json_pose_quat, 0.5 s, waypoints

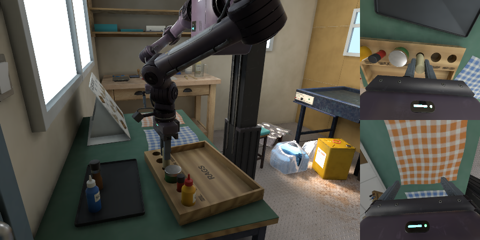R 271 -264 100, 0 0 -100, -100 5 0, 110. L 334 278 96, 0 0 -100, 13 -99 0, 23. Base. Camera 467 934 460, -25 -90 -35, -96 27 0
{"right": {"position": [0.271, -0.264, 0.100], "rotation": [0.001, -0.688, 0.726, 0.001], "gripper": 0.110}, "left": {"position": [0.334, 0.278, 0.096], "rotation": [0.000, -0.998, -0.063, 0.000], "gripper": 0.023}, "base": [0.000, 0.000, 0.000]}

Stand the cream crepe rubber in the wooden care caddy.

{"right": {"position": [0.271, -0.263, 0.100]}, "left": {"position": [0.334, 0.277, 0.083], "rotation": [-0.001, -0.998, -0.063, -0.001], "gripper": 0.014}}
